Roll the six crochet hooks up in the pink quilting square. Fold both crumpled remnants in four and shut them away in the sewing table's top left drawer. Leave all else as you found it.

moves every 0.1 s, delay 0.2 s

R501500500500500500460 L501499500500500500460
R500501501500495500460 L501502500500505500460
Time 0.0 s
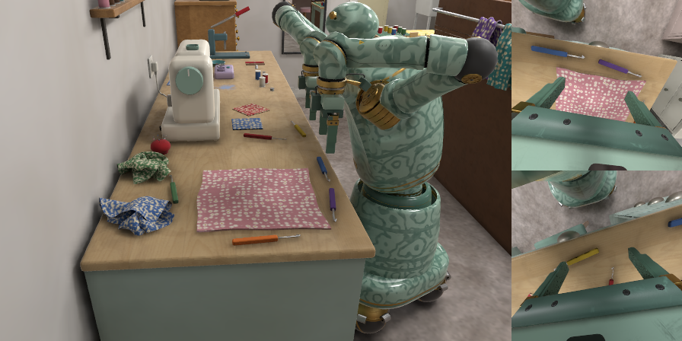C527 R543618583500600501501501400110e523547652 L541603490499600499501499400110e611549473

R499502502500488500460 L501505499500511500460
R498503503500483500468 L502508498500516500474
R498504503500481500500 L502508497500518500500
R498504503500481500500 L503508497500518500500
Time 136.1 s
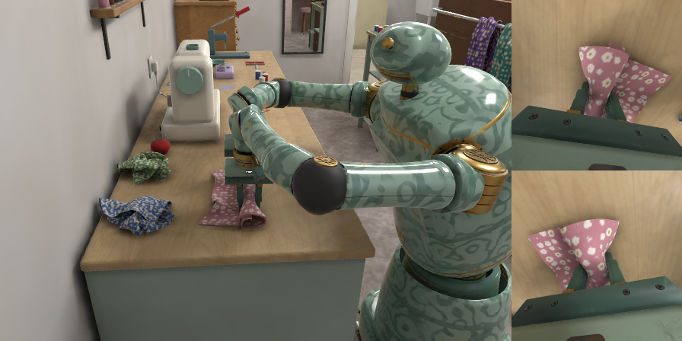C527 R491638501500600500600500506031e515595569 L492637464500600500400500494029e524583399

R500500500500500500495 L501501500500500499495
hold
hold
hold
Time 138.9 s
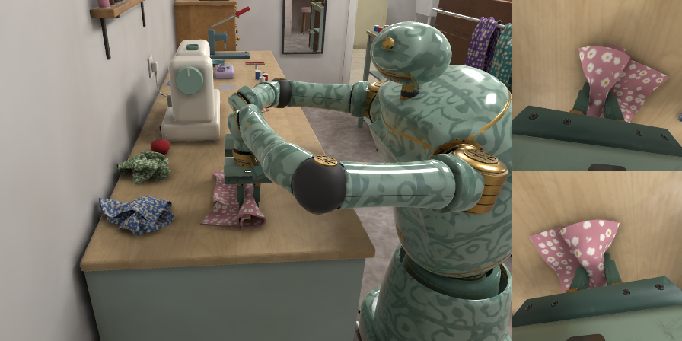C527 R491638501500600499600500506025e515595569 L492637464500600500400500494024e524583400

hold
hold
hold
hold
hold
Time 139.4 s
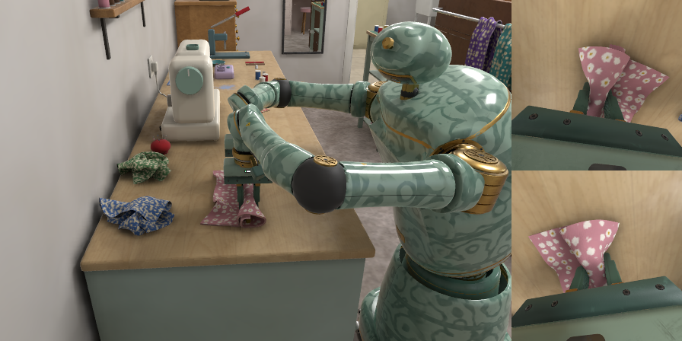C527 R491638501500600499600500506025e515595569 L492637464500600500400500494024e524583400

hold
hold
hold
hold
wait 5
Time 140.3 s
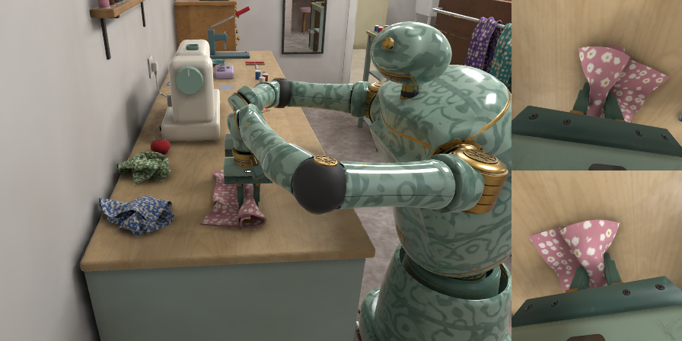C527 R491638501500600499600500506025e515595569 L492637464500600500400500494024e524583400

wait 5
R501494500 L500494500
R501486500 L500488500
R500482500 L500483500
R501481500 L501481500
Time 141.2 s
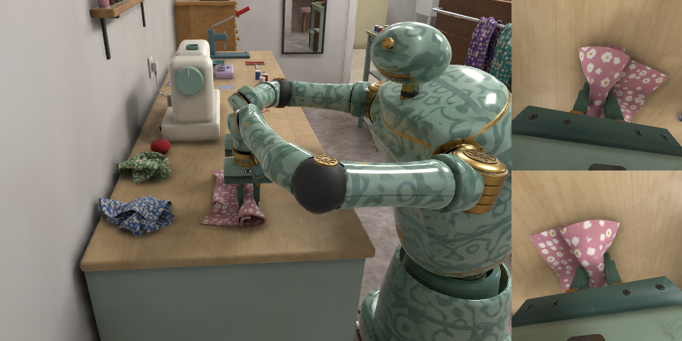C527 R491638501500600499600500506025e515595569 L492637464500600500400500494024e524583400

R503480500 L503479500
R505478500 L505478500
R507477500 L507477499
R511477500e502485501 L510477499
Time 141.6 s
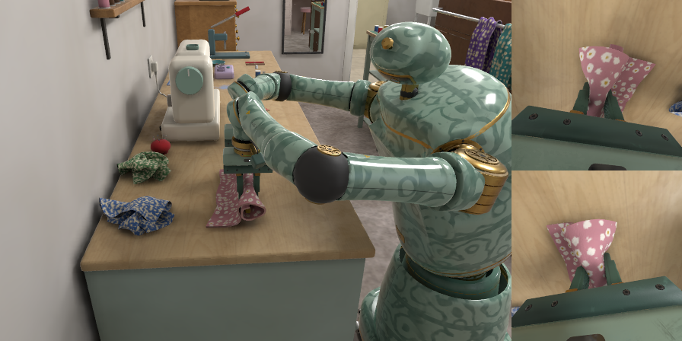C527 R491629501500600500600500506025e515589569 L492629464500600500400500494024e524578400

R518479500500500499500 L518479500
R527482500500500498500 L527482500500500499500
R537488500501500497500 L537488499500500497500
R544494500501500496500 L544495499500500496500
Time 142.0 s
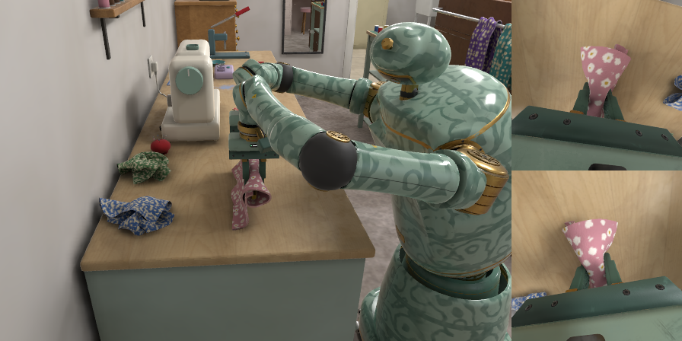C527 R496621501500600500600500506025e516582570 L496620464500600500400500494024e527571399

R547497500500500496500 L547499499500500496500
R548498500500500496500 L548499500500500496500
R547499500500500496500e503494503 L548499500500500496500
R546500500500500495500e502495501 L547499499499500496500
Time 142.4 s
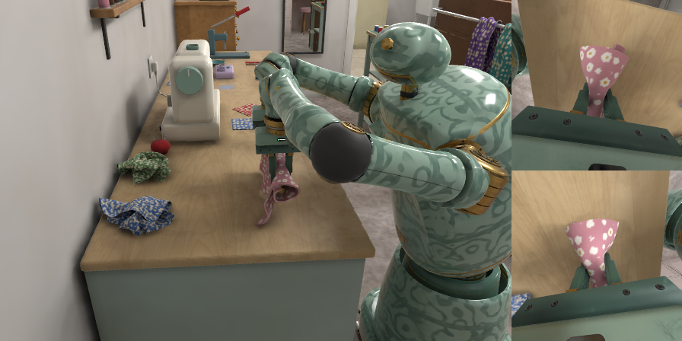C527 R513617501504600500600496505025e519576573 L513617464504600501400504495024e530566394

R540500500e501496499 L540500499499500496500
R534500500500500497500 L534501499500500496500
R531501500500499497500 L531502500
R530501499500499497500 L530502499500500497500
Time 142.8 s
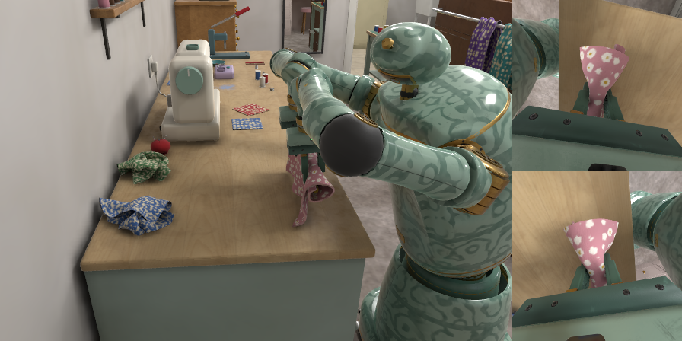C527 R531617502509600500599491505025e520573573 L531617464508600500400508495024e533562392

R529501500500500497500 L530502500500499497500
R528501500500500497500 L528501500500499497500
R519501500 L518501500500500498500
hold
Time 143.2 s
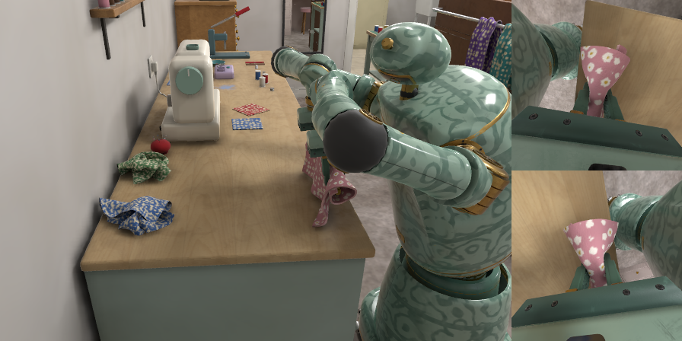C527 R542618502512599501599488506025e520571572 L542618464512599500401512495024e534560392

L501500500
hold
hold
hold
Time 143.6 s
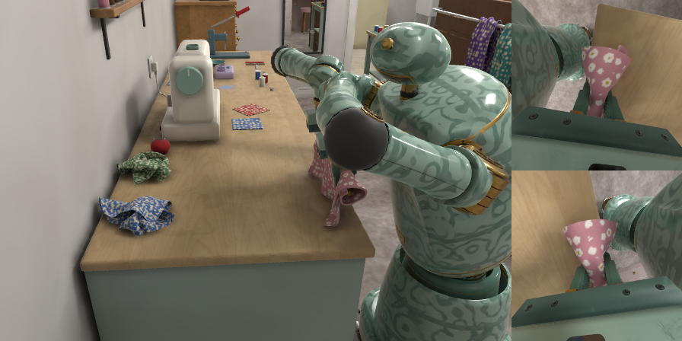C527 R548619502514599501599486506025e520571571 L548618464514599501401514494024e534560392

hold
hold
hold
hold
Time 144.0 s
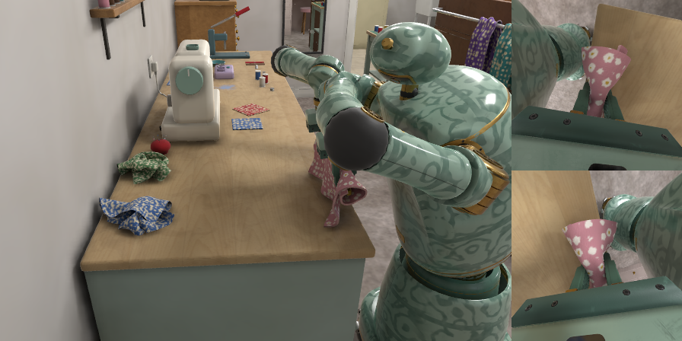C527 R547619502514599501599486506025e520571571 L548618464514599501401514494024e534560392

hold
hold
R505493500500500501500 L505494500500500501500
R509487500 L509488500500500502500
R512484500500500502500 L511484500500500503500
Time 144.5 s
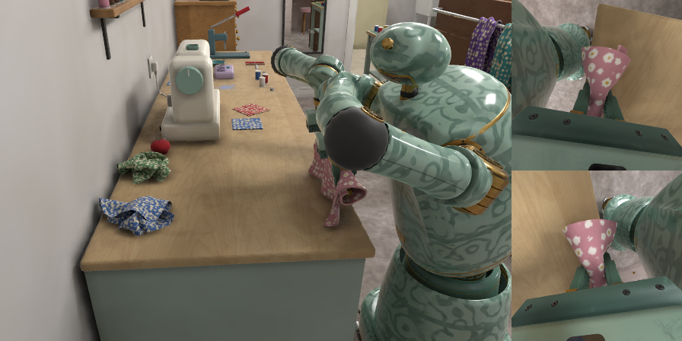C527 R547619502514599501599486506025e520571571 L548618464514599501401514494024e534560392

R512486500500500502500 L512486500
R512492500 L512493499
R512499500 L511499499
R503505500 L503505500
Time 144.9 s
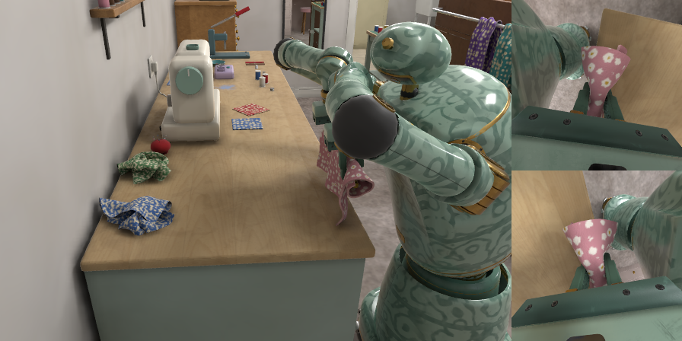C527 R551614502512599500599488506025e522565570 L551613464511599501401511495024e537555392

R493509500 L493509500
R487511500500500500500e494516503 L487511500
R486512500 L487511500500500501500
R487511500 L487511500
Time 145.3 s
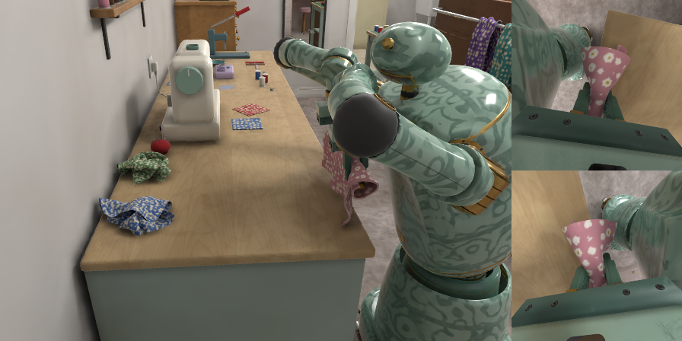C527 R553614502511599500599489506025e521565570 L554614464511599501401511495024e536555393

R488511501500500501500 L488510500
R489511500500500502500 L488511500500500502500
R489511500500500502500 L489511500
R489510500500500502500 L490511500500500502500
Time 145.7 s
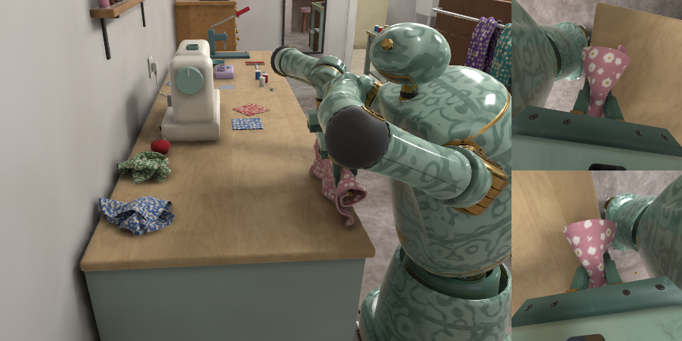C527 R547620502511599500599489506025e519571571 L548619464511599501401511495023e534560392

R489511501500500502500 L489510500500500503500
R489511501500500503500 L489511500
R490511500500500503500 L489511500500500502500
R490511500 L490510500500500503500
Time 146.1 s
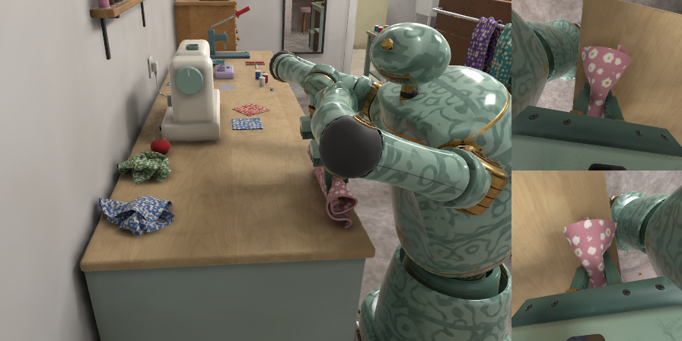C527 R542625502509600500599491506025e518575572 L543624464508600501400508494023e532564392

R490510500500500502500 L490509500
R490509500500500503500 L491509501500500503500
R491509500500500503500 L491509500
R491509500500500503500 L491509500500500503500
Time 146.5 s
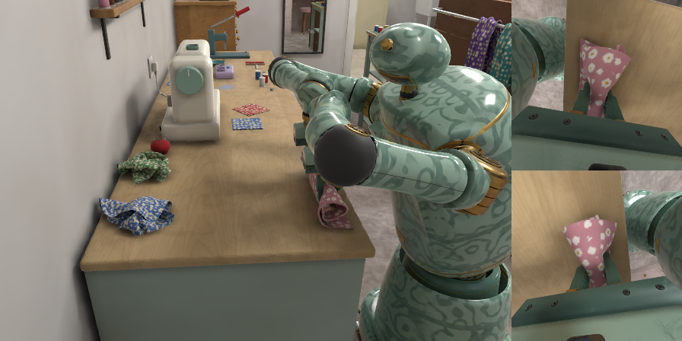C527 R537630502506600500600494506025e518580572 L538629464505600500400505494023e531567392

R491509501500500503500 L490509500500500503500
R491508501500500503500 L492508500500500503500
R492508500500500503500 L492507500500500503500
R493506500500500503500 L493505500500500504500
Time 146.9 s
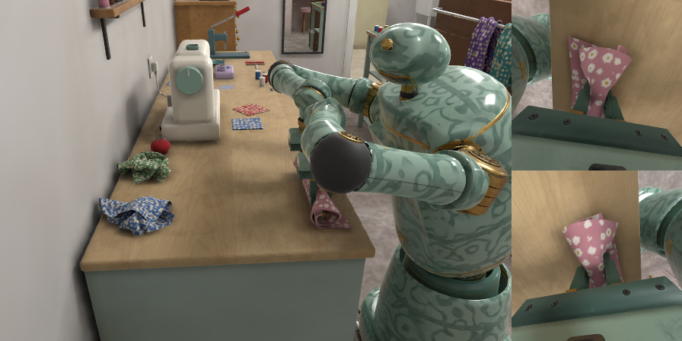C527 R534633501502600500600498506025e517583573 L534633464502600500400502494023e529570393

R495505500500500503500 L494504500500500503500
R497503500 L497503500500500502500
hold
hold
